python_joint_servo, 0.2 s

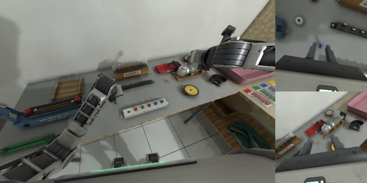R joints 113 73 -120 133 33 -73 -89, 476 -329 263, 77 -27 -57, -33 -95 0, 60. L joints 20 10 -37 111 2 -107 -129, 433 104 69, 38 10 -92, 25 -97 0, 31. Torso joints 430. Base. Head -6 52. Camera 115 -8 516, 61 -6 -79, -10 -99 0
right.servo_j([1.974, 1.282, -2.100, 2.320, 0.574, -1.280, -1.551])
right.gripper.move(0.060)
left.servo_j([0.349, 0.168, -0.640, 1.944, 0.032, -1.867, -2.255])
left.gripper.move(0.031)
torso.move(0.430)
base.move(0.000, 0.000, 0.000)
head.move(-0.104, 0.908)

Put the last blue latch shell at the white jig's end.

left.servo_j([0.353, 0.155, -0.615, 1.880, 0.085, -1.863, -2.269])
